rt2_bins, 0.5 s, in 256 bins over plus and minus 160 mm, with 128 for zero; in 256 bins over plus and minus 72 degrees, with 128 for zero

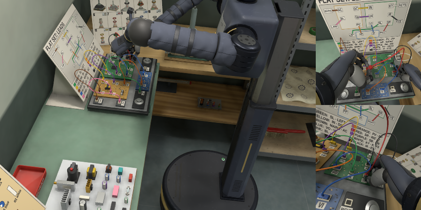R 502 -305 826, 11 31 -95, 99 -14 7, 0, tips 15 37 124, 16 55 125, 7 44 65, -10 42 58, -22 41 53. L 515 -153 971, -15 -52 -84, -93 -20 29, 2, tips 18 -34 106, 19 -57 107, 7 -45 63, -11 -43 56, -22 -42 51. Base. Camera 308 1279 1899, 1 -76 -65, -99 -8 7

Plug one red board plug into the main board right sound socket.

0 128 128 128 128 128 128 221 128 118 130 127 138 130 128 128 131 128 127 133 128 127 132 128 128 128 128 128 128 254 128 128 128 128 128 128 128 128 128 128 128 128 128 128 128 128 128 128
